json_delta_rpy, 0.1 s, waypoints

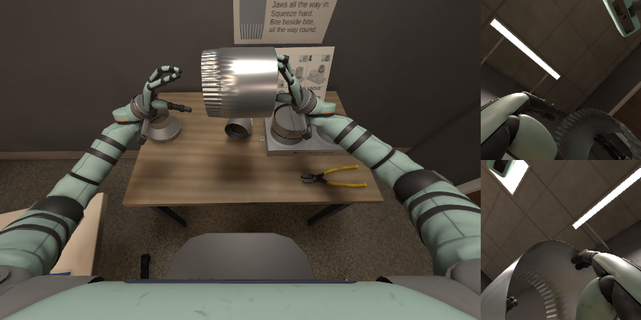R 468 -48 402, -1 100 -2, 0 2 100, 81, tips 0 -23 93, 17 110 90, 4 110 92. L 458 137 397, 0 -100 0, 0 0 -100, 81, tips 12 11 103, 18 -89 104, 3 -90 105. Base. Head 0 54. Camera 107 0 680, 51 0 -86, 0 -100 0

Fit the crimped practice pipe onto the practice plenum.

{"right": {"position": {"x": 0.6, "y": -1.8, "z": 0.3}, "rotation": {"roll": -0.5, "pitch": 1.1, "yaw": -1.0}, "thumb": {"thumb_x": 12.3, "thumb_y": -27.0, "thumb_z": -31.7}, "index": {"index_x": 6.0, "index_y": 10.0, "index_z": -9.0}, "middle": {"middle_x": -2.2, "middle_y": 23.7, "middle_z": -24.1}}, "left": {"position": {"x": 2.6, "y": 3.3, "z": -3.6}, "rotation": {"roll": 0.0, "pitch": 1.6, "yaw": 1.0}, "thumb": {"thumb_x": 0.0, "thumb_y": -5.0, "thumb_z": 1.0}, "index": {"index_x": 0.0, "index_y": 4.0, "index_z": 1.0}, "middle": {"middle_x": 0.0, "middle_y": 6.0, "middle_z": 0.0}}, "base": {"forward": -0.1, "left": 0.1, "turn_left": -0.1}}
